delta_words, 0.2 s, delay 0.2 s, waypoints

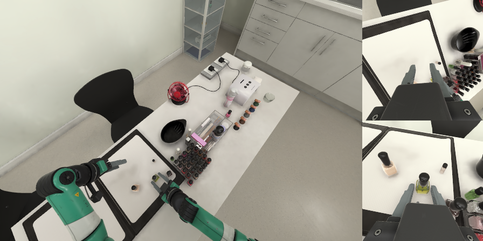R -123 736 48, -61 64 47, 60 0 80, 40. L -268 608 99, 23 91 33, 81 -37 45, 34. Base. Camera 763, 0 89 46, 100 0 0

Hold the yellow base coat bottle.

R left 2 down 1 away 1 tipaway 0 close 40 L down 1 away 1 ccw 1 B500500500
